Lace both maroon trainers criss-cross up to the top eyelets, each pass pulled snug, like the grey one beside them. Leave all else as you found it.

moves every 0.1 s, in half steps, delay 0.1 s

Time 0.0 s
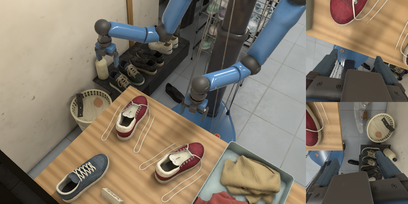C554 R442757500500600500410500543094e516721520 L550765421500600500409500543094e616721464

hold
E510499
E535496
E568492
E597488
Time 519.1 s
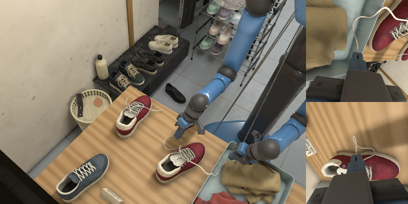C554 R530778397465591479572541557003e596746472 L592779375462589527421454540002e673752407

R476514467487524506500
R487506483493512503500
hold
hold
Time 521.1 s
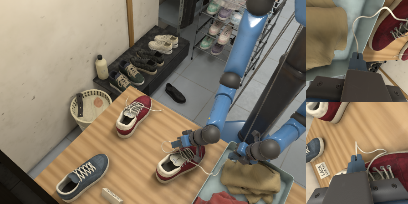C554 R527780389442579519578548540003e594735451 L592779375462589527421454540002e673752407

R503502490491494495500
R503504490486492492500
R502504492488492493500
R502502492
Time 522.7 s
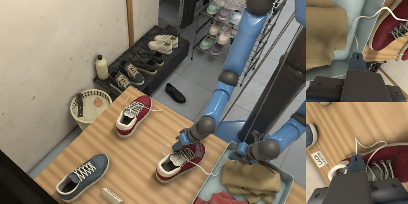C554 R527782385449586497578547541003e594739458 L592779375462589527421454540002e673752407

hold
hold
hold
hold
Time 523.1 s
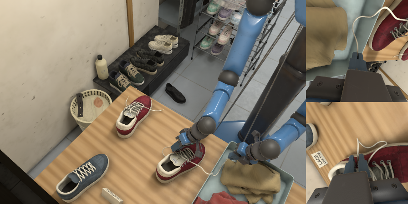C554 R527782385449586497578547541012e594739458 L592779375462589527421454540002e673752407

hold
R503498499
R512484500
R522468506502496497500
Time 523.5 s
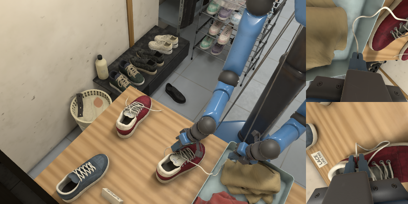C554 R528780385449586497578547541013e594739458 L592779375462589527421454540002e673752407

R531464538508478486500
R536468571513458478500 L500498500500498500500
R537472593514442473500 L489488495495488492500
R539474598509432473500 L473478491489476484500
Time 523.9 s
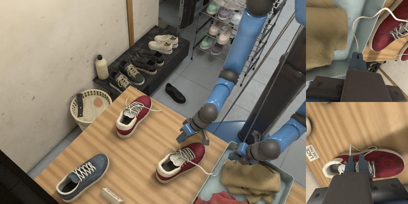C554 R536773398464593492568533565013e596744468 L591778374463590524418456538002e672752407

R539482594506428475500 L458468481481460477500
R540492585501426479500 L446464474477446477500
R542506574493426481500 L435472472479436485500
R542518565483428482500 L427486474483432497500
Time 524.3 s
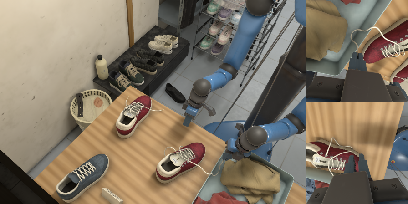C554 R544771415484597479534525591013e599748480 L581772370473596502405473514002e663750403

R544530555476436485500 L425500478489436507500
R541536544472446488500 L426512479492442514500
R531530530475462492500 L428522480497448517500
R519518519481478496500 L428526480499452521500
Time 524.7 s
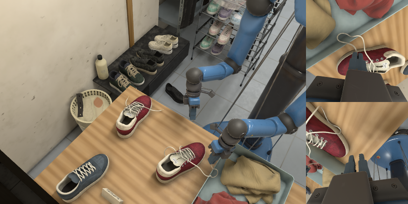C554 R553777426508591460495541591013e608751493 L565773365472594481410467471002e652748401

R509508508492490498500 L430528481499456521500
R503504502498496499500 L435526484499462521500
L449520488501470517500
L467514492502480513500
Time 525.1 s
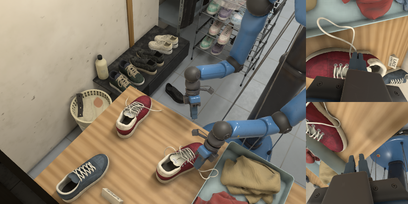C554 R555779428512588455489547588013e611752496 L550778361467590471429456446002e645745401

R500498500 L486508496
L497502498501498503500
hold
hold
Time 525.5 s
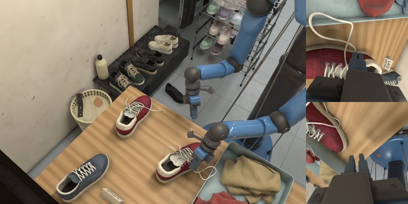C554 R554779428512588455489547588013e611752496 L547780360465588469434453441002e642744400

hold
hold
hold
L503498499491494492500
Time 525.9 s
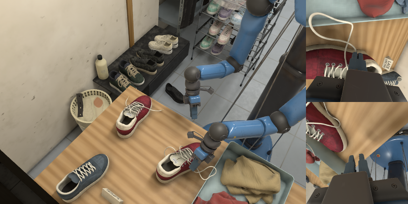C554 R554779428512588455489547588013e611752496 L547780360465588469434453441002e643744400

L503498499482488484500
L502496501481488481500
L502496501481488481500
L503496499478486482500
